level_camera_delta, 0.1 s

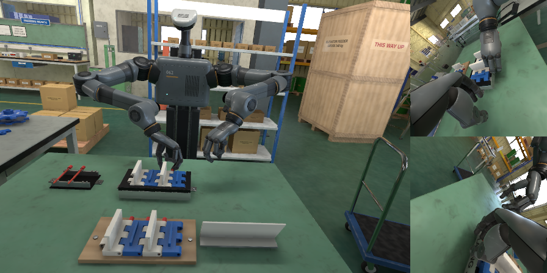R -107 418 742, 1 96 -29, 100 0 5, 25, tips 17 26 123, 25 68 125, 6 67 124, -13 40 67. L 63 357 738, 1 100 0, 79 0 61, 29, tips 17 -24 123, 26 -70 125, 6 -69 125, -13 -40 66. Base. Camera 458, 3 36 93, 100 -8 0

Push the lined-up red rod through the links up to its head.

R499499488499501500501t500500500i500499500m500502501r500500499 L500501499500500500501t500500501i501499500m500500500r500500499 B500500500
